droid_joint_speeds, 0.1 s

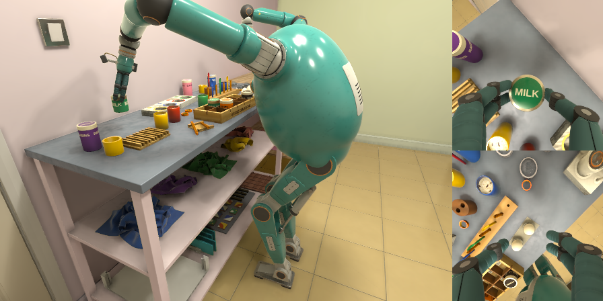R joints 142 108 -94 120 -65 101 0, 374 -364 1043, 0 -1 -100, -74 -67 1, 60, tips 0 -39 145, 12 38 146, -12 38 147. L joints 140 81 -117 97 -87 75 -4, 578 377 971, 24 25 -94, 73 -69 0, 48, tips 0 33 145, 12 -32 147, -12 -33 147. Torso joints 400. Base. Camera -236 1030 1167, 44 -80 -41, -88 -47 -3

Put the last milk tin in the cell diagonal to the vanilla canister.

[-0.01, 0.00, 0.00, 0.01, 0.00, -0.01, 0.01, 0.52, 0.000, 0.000, 0.000, 0.000, 0.000, 0.000, 0.000, 0.000, 0.000, 0.14, -0.15, 0.15, 0.58, 0.00, 0.21, 0.76, 0.73, 0.000, 0.000, 0.000, 0.000, 0.000, 0.000, 0.000, 0.000, 0.000, 0.003, 0.000, 0.000, 0.00]
